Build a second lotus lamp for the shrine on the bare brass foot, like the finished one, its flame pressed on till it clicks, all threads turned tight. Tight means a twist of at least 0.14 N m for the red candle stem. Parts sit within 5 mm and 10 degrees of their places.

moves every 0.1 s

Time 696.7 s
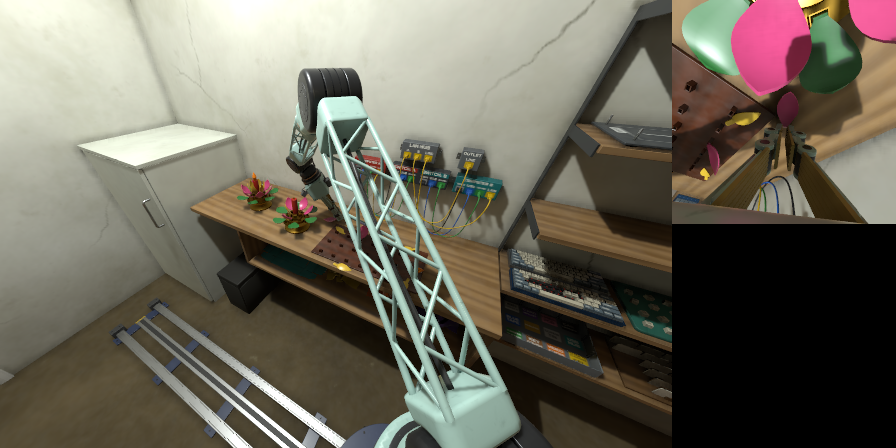C537 R504660483550587503494500600007e496520389 E480537

R499510501
R500509500
R500505500
R500502500501499500500
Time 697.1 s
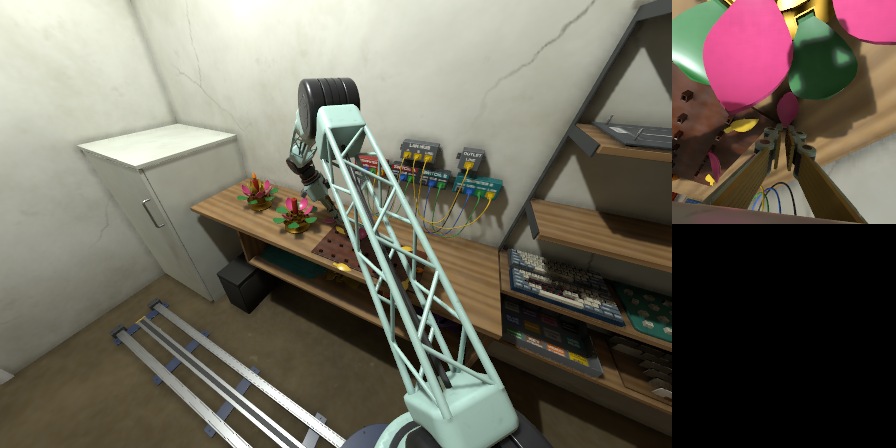C537 R503663483550587500498501600007e495523391 E480537

hold
hold
R500500500
hold
R500500500500500500511
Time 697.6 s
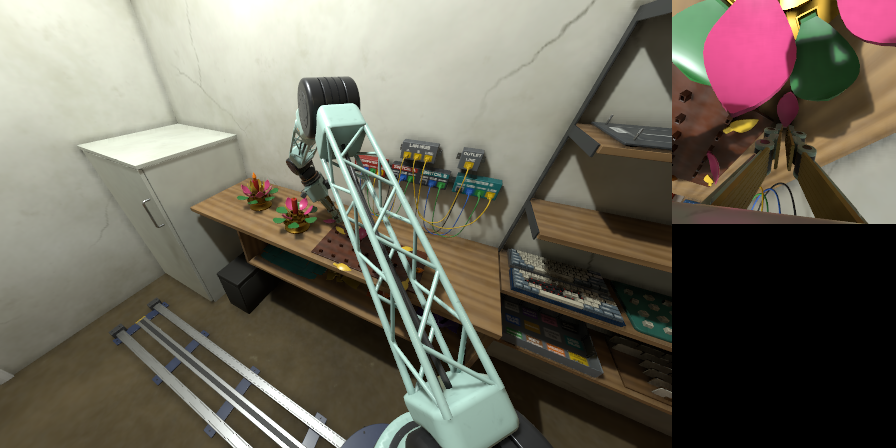C537 R503663483550587501497500600007e495523390 E480537

hold
hold
hold
hold
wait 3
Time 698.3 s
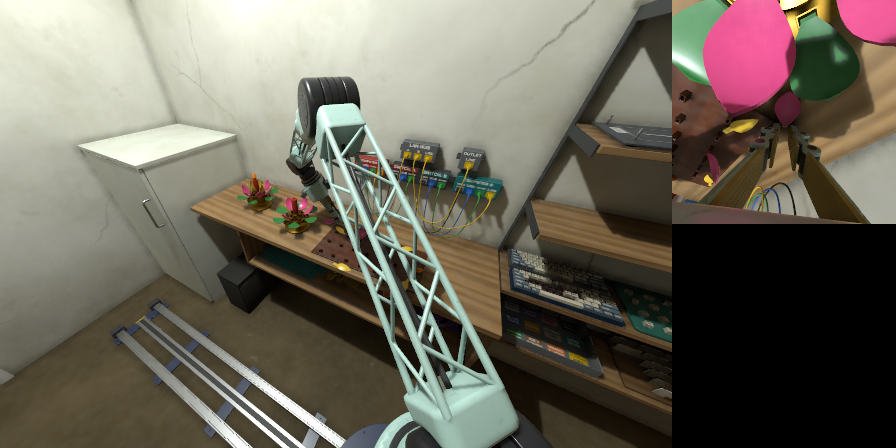C537 R503663483550587501497500600018e495523390 E480537

R500494500
R500488500500501500500
R499486500502504501500
R498490500504508502500
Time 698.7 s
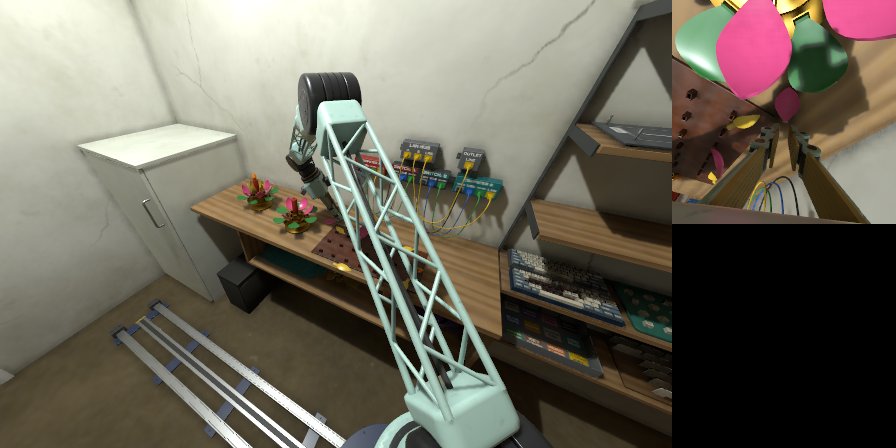C537 R503659483549587501501498600018e496521389 E480537

R496493500508515503500
R495494500512523504500
R495496500515529505500
R496497500515532507534
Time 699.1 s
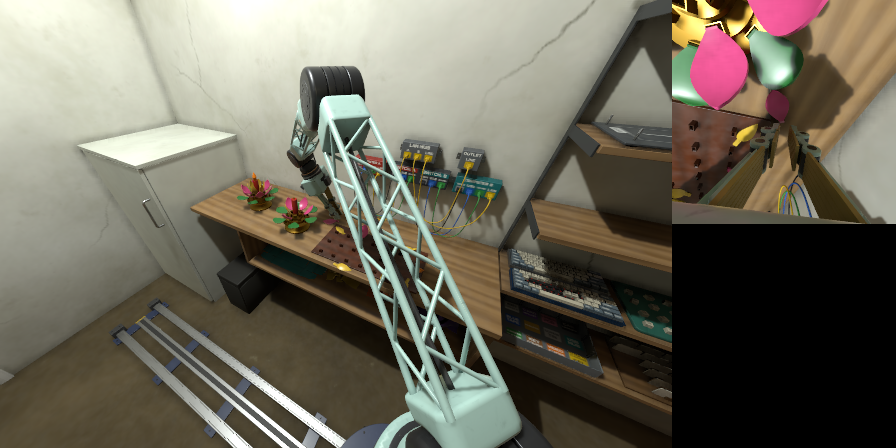C537 R501657483544590501535482592018e497518388 E480537

R496497500515533507500
R496496500515534507500
R495497499514534507500
R496498499513535508500
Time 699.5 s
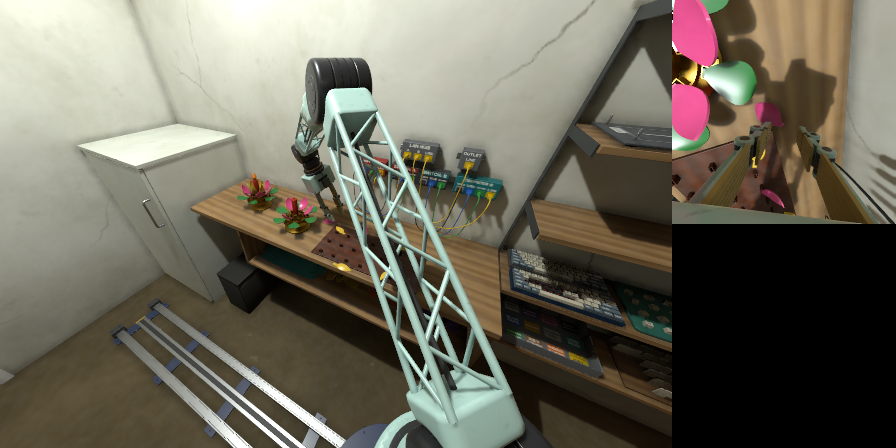C537 R500655483536593501575470559052e500515387 E480537

R496498500512535508500
R496497500512535507500
R496497500511535507500
R496497500510536507500
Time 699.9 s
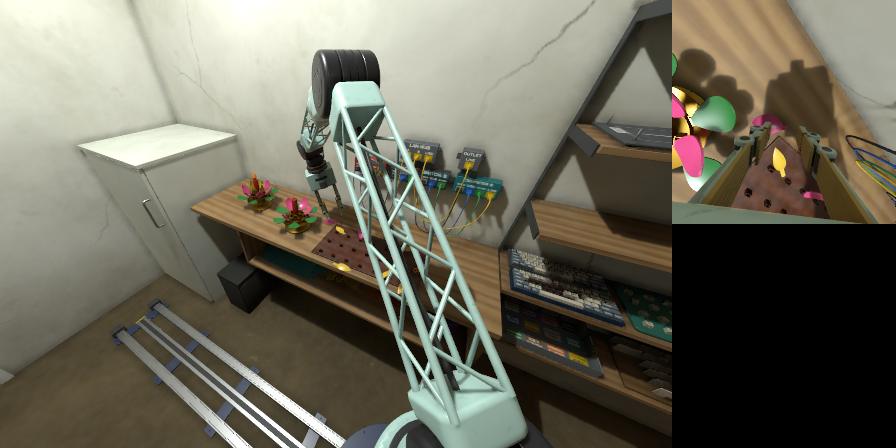C537 R498654483528596501596472510052e504511386 E480537

R497498500509536507500
R495498500508536507500
R496498500507536507500
R497498500507537507500
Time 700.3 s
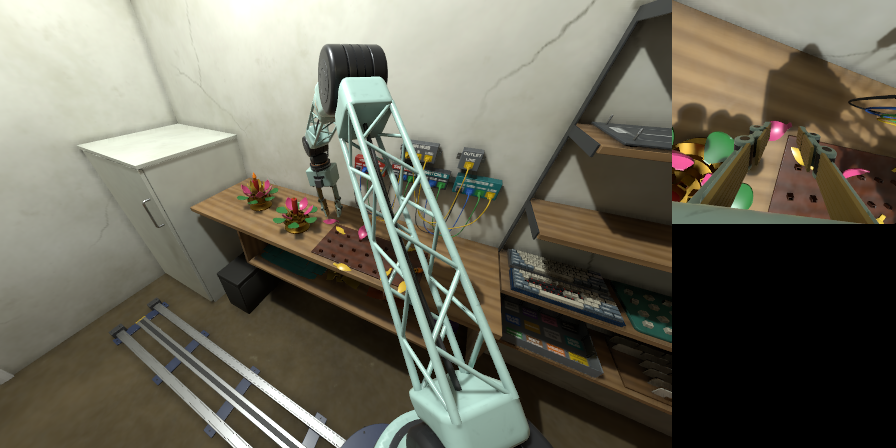C537 R496654483519598500589483457052e507509385 E480537

R497498500506537507500
R495498500505536507500
R495498500504536507500
R496498499504537507500
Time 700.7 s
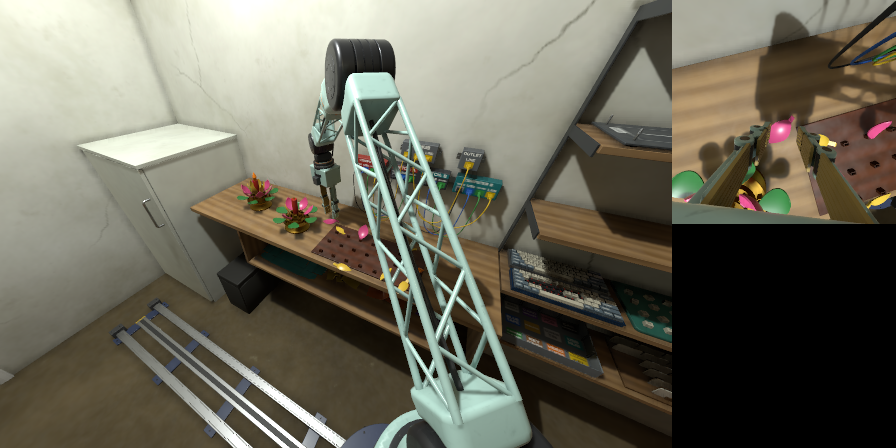C537 R494653483510599500556494417052e511508385 E480537

R496498500503537507500
R495499500502535507500
R494500500501530506500
R494502499500523504500
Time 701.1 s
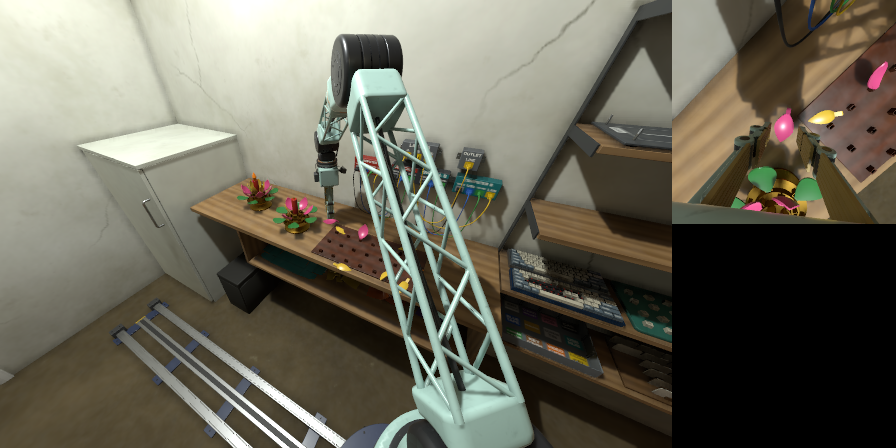C537 R492652483502600500512500401052e514506385 E480537

R495505500500514503500
R497508500500506502500
R499507500
R500505500500500500500
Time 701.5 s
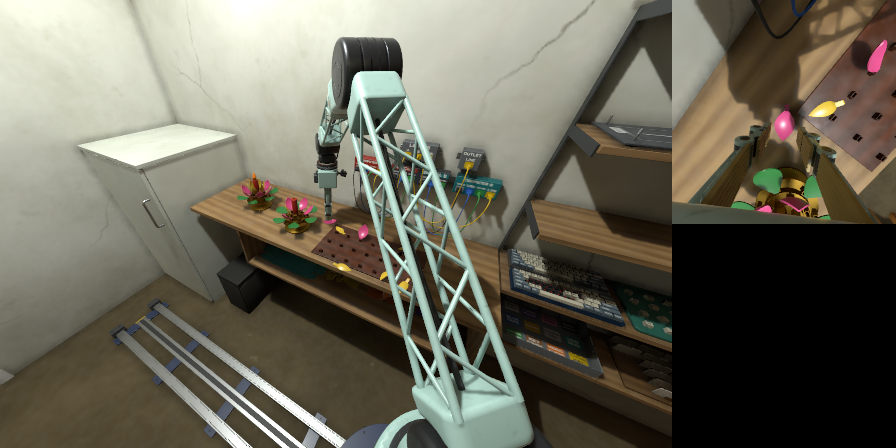C537 R491655483500600500503500400052e514507385 E480537

hold
hold
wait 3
R500502500500499500500
R500506499
